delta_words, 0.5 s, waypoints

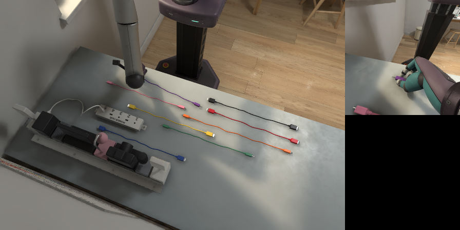R -227 1003 714, -48 84 24, 45 0 89, 0, tips 16 36 124, 16 57 125, 7 44 68, -9 40 60, -21 40 54. Base. Camera 1797, -1 90 43, 100 1 0

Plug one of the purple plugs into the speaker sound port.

R left 2 up 12 near 1 ccw 1t502522491i505477489m500500495r500501497l500501497 B500500500
